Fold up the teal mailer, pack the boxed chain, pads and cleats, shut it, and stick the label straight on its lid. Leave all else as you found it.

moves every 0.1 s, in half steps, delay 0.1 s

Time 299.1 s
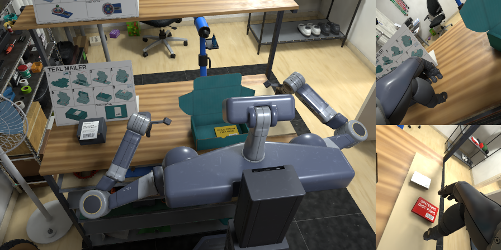C545 R605735523500600499515501599094t515492624i521601626m504602626r487602622l473599605e657715449 L452725470498599517512517402032t515477625i522430626m503430625r487429621l472428609e419717376

hold
hold
hold
hold
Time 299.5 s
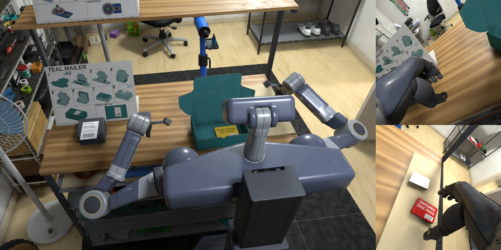C545 R605734523500600500516500599094t515492624i521601626m504602626r487602622l473599605e657715449 L452725469498598517512517402032t515477625i522430626m503430625r487429621l472428609e419717376

R498502499 L498502499
R498502499
hold
hold
R503542515t500506501i500496500m500496500r500495500l499497501
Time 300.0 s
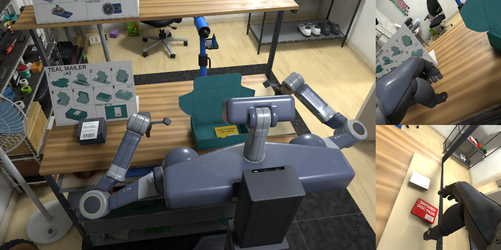C545 R605734523500600500516500599094t515492624i521601626m504602626r487602622l473599605e656715449 L452725470498599517512517402032t515477625i522430626m503430625r487429621l472428609e419717376

R506582528
R505584525t500505500i500497499m500496499e493540497
R503566515t500501500i500501500m500500499r500498500e497526495
R502552504t500508501i500497501m500498500e499516494
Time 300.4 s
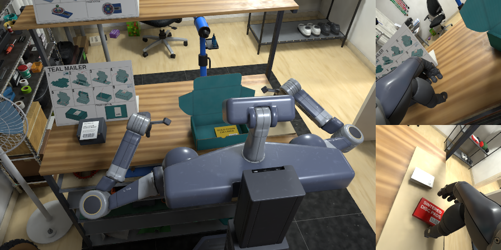C545 R606747528500600500515500599084t516498625i521597626m504598625r487597622l473593608e655722449 L452725470498599517512517402032t515477625i522430626m503430625r487429621l472428609e419717376

R500540497t499500500i500498500e499516494
R500522497
Rt500496499
R501502498
